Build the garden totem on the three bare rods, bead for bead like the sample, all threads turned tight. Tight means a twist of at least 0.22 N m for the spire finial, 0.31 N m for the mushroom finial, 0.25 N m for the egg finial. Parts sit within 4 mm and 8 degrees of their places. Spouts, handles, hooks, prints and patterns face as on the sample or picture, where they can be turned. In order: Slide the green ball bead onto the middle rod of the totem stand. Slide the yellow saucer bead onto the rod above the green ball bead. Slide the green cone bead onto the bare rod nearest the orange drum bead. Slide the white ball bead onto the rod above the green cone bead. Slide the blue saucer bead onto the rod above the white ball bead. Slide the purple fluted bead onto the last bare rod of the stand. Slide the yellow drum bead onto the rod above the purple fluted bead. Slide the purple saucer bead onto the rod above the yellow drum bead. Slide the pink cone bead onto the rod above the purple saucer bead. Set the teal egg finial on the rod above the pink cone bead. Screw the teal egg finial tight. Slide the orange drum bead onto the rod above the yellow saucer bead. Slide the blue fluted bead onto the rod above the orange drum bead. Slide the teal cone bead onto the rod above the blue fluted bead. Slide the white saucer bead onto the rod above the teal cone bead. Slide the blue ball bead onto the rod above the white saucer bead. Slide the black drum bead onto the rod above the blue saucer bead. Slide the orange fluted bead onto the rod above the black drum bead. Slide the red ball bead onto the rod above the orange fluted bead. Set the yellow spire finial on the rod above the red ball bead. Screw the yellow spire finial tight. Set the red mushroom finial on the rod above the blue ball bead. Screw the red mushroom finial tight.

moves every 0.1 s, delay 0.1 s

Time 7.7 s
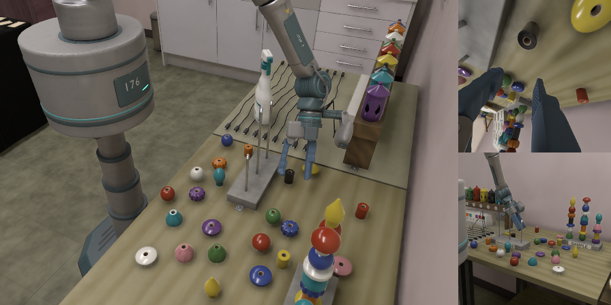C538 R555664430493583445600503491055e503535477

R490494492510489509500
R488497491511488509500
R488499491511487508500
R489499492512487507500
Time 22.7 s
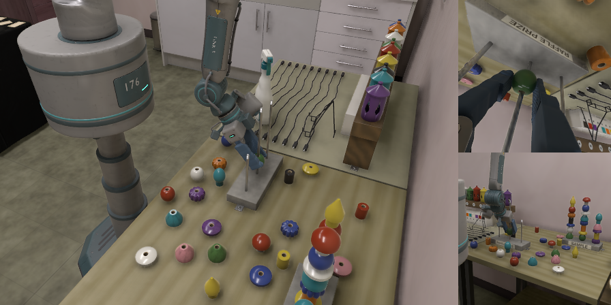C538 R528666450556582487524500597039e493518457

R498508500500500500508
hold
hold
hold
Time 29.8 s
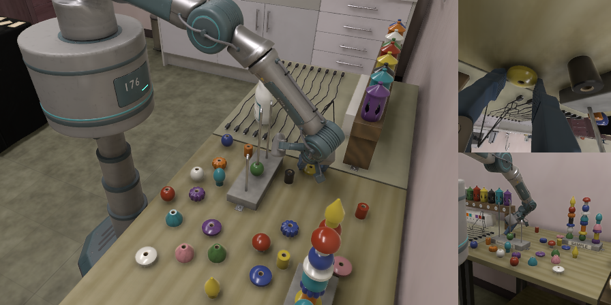C538 R561679461500582558400494508050e493567455

R499498500500500500490
R498498501
hold
hold
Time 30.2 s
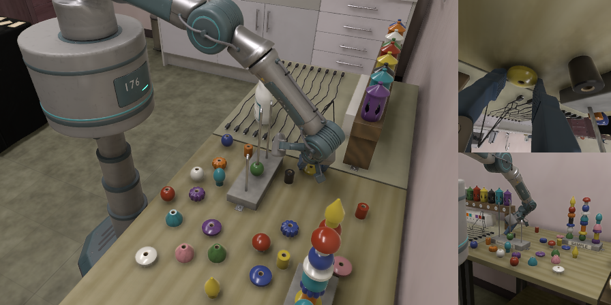C538 R561679461500582558401494508050e493567456

hold
R498490500
R498480500
R499465500
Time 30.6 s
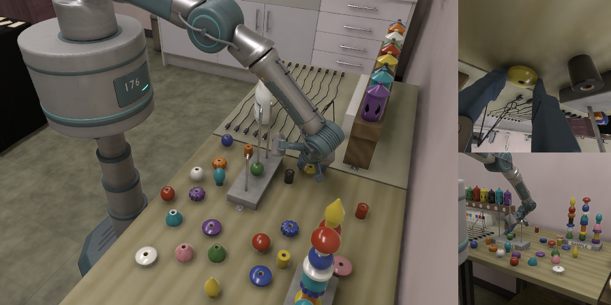C538 R561678462500582558401494508050e493566455

R498456501
R499451500
R498453500500500501500
R498461498498502502500
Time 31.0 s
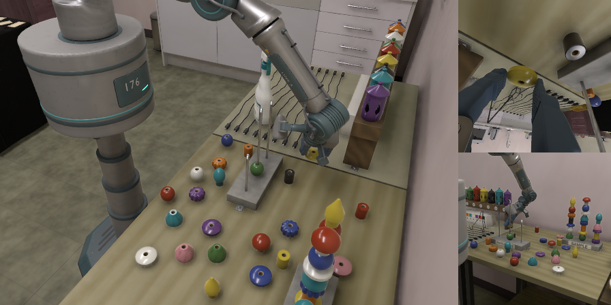C538 R561662461501582557401495509050e495546454

R498471497495504503500
R497474496492507505500
R497472494489510506500
R496472492487512505500
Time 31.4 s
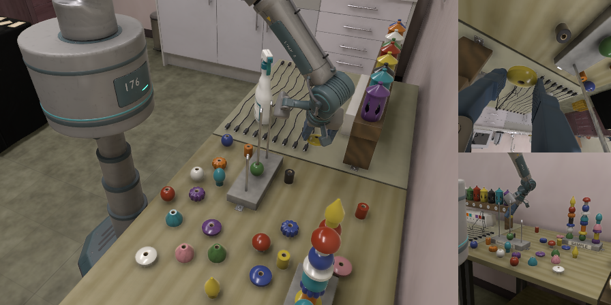C538 R561648460500586552402491516050e495529456

R496474490487513504500
R496476489487513503500
R495477487488514502500
R494478486489514501500
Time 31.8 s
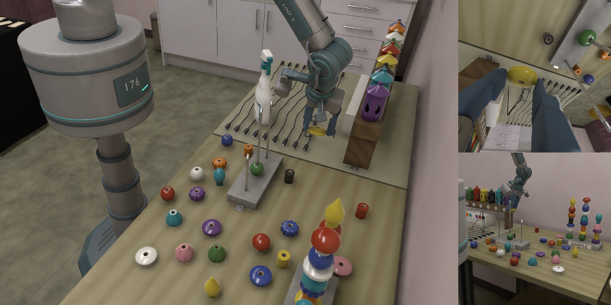C538 R559637456503594534408490537050e493512460

R494480485489514500500
R494482484489515499500
R493483482490516498500
R492485481491516497500
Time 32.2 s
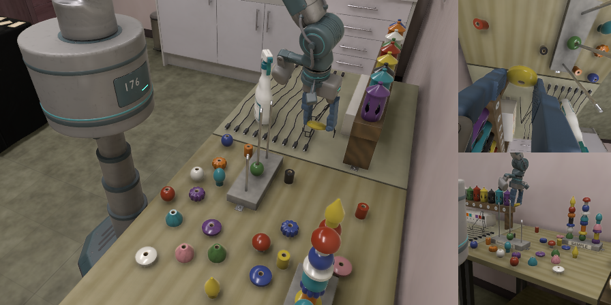C538 R557629449509598517418497558050e488499463

R492486480491516496500
R491487481492516495500
R490486482493516495500
R488485483494516494500
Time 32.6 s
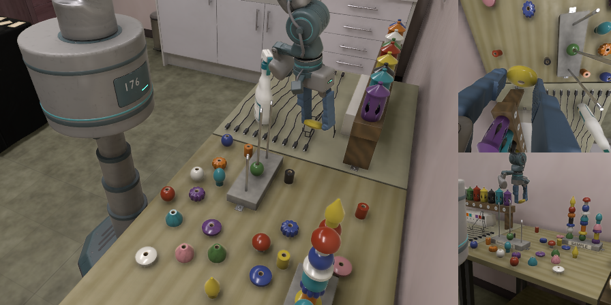C538 R554624441517599501435510575050e483490465

R486483485495516492500
R483482490496516491500
R481480496498516491500
R480480503500515490500
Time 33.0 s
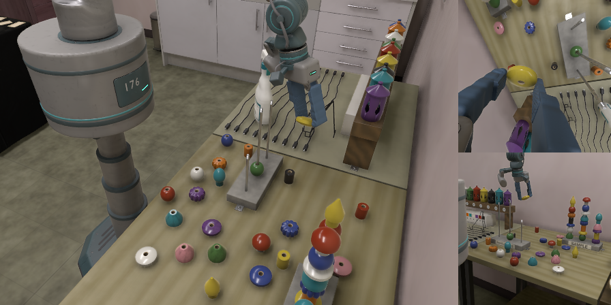C538 R548617434526596488457522587050e477481466

R479480508501514489500
R479481514503514489500
R480482518505513488500
R480484522508512488500
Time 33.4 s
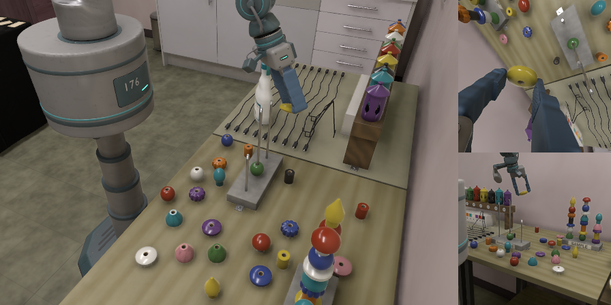C538 R540609437538591483481526595050e468470469

R481485524510511488500
R481487523511510490500
R482490521511509491500
R486496516509507494500
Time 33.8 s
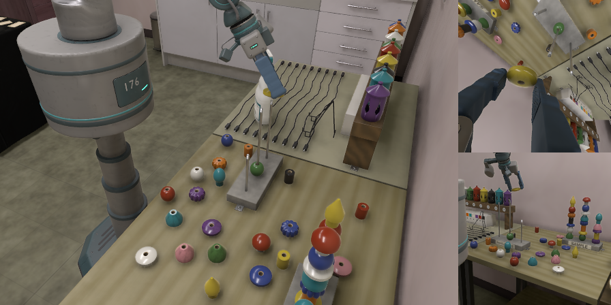C538 R532603446551585486502515599050e460463472

R490503510508505496500
R495513505508505497500
R498519502509506497500
R499519501507505498500
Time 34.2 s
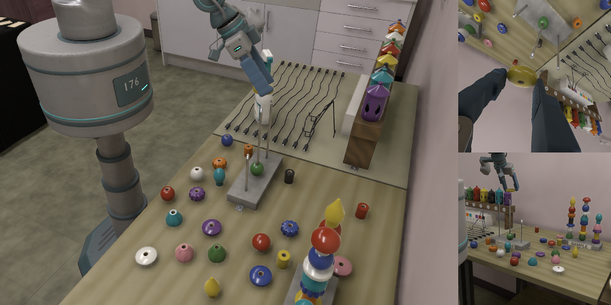C538 R528605451556582492512502599050e460463471

R499515501504503499500
R498508501
hold
hold
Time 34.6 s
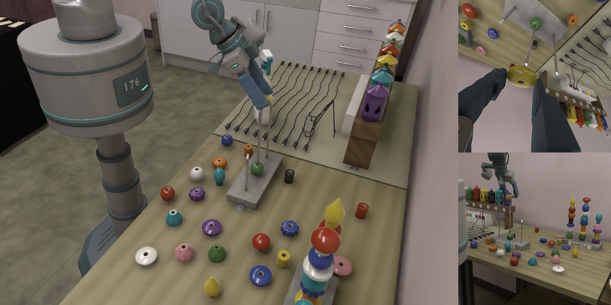C538 R528612451557582495517494598050e465468467

hold
R500499500
hold
R499502501
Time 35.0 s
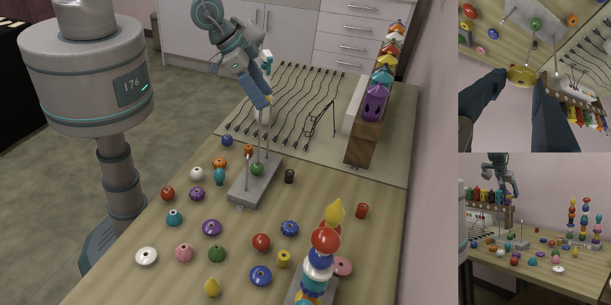C538 R528612451557582495517494598050e465469467

R499507501
R500511501
R500514501
R499522501
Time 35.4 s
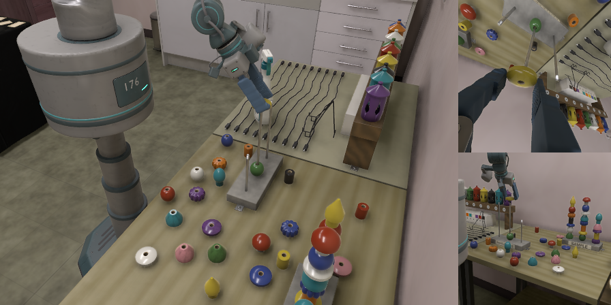C538 R528615452557582495517494598050e468471466

R498532500
R498541500
R499546500
R499548500
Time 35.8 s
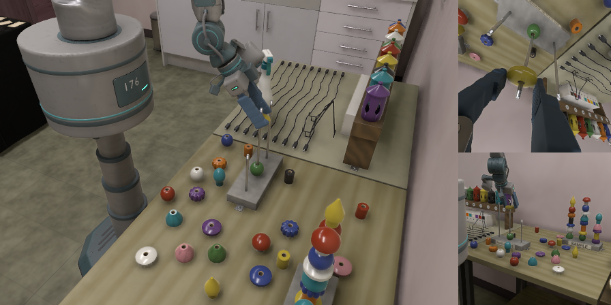C538 R528629452557582495517494598050e477483461

R498548501
R498546501
R498542500
R498534500
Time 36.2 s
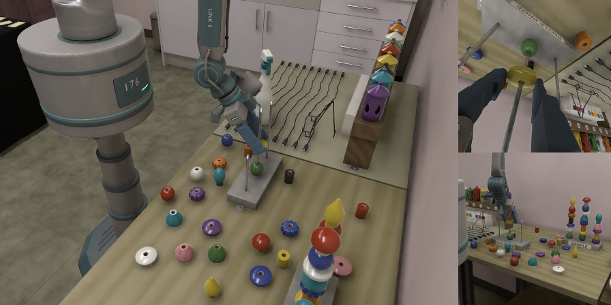C538 R528650452557582495516494598050e487503456

R498523501
R499512501500501500510
R499504500500501500508
R499500500500500500500
